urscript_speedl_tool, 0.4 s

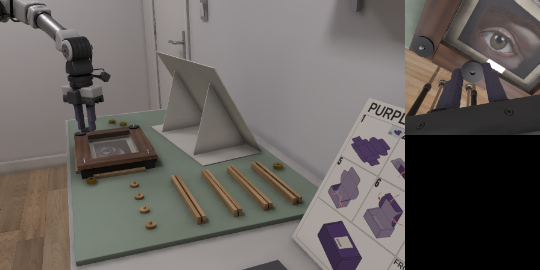R -353 354 1166, 0 100 1, 89 0 -45, 31. Base. Camera 456, -1 32 95, 100 4 0

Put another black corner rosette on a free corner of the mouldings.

speedl(in_tool([-0.173, 0.151, -0.025, 0.00, 0.00, 0.00]), a=5)
rq_move(255)
set_base([0.000, 0.000, 0.000])
